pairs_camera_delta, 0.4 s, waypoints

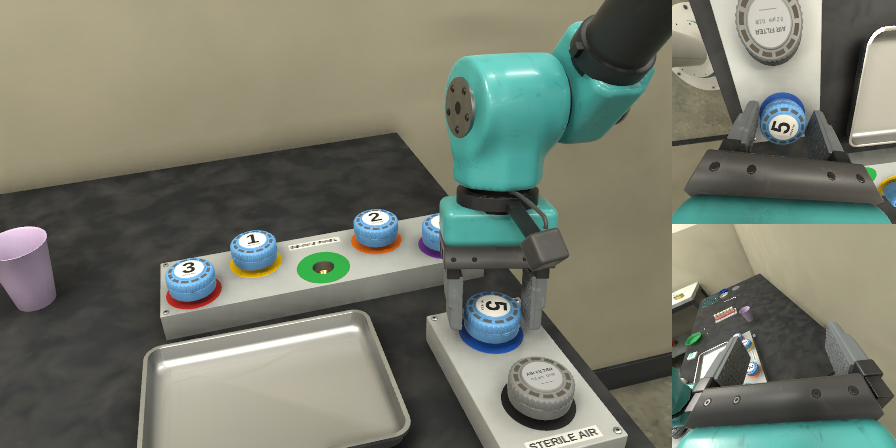R 189 -311 733, -97 10 24, 17 -46 87, 94. L 145 79 580, 4 95 30, -100 1 8, 59. Camera 442, -6 -85 -53

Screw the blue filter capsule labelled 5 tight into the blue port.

R: position x=+0 y=+0 z=+0 | L: position x=+1 y=+1 z=+0 rotation rx=-2.8 ry=-44.4 rz=-28.0
